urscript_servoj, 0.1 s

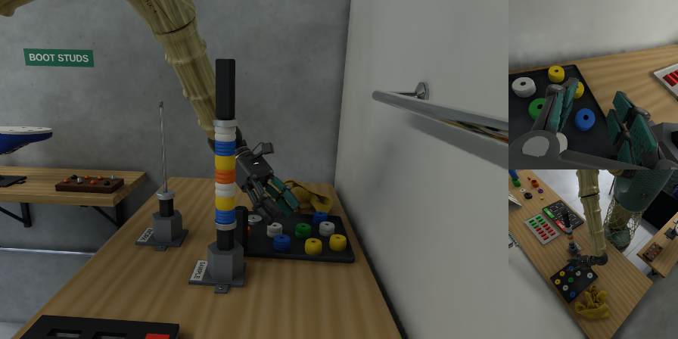R joints 122 27 17 95 78 75 142, 809 -501 97, 12 -81 -57, -99 -15 1, 55. Torso joints 585. Base. Camera 301 -1048 404, 59 76 -28, 79 -61 2
servoj([2.1234, 0.4629, 0.3037, 1.6551, 1.3536, 1.3055, 2.4764])
rq_move(130)
set_torso([0.585])
set_base([0.000, 0.000, 0.0000])

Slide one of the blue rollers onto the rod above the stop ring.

servoj([2.1086, 0.4659, 0.3016, 1.6495, 1.3421, 1.2948, 2.4889])
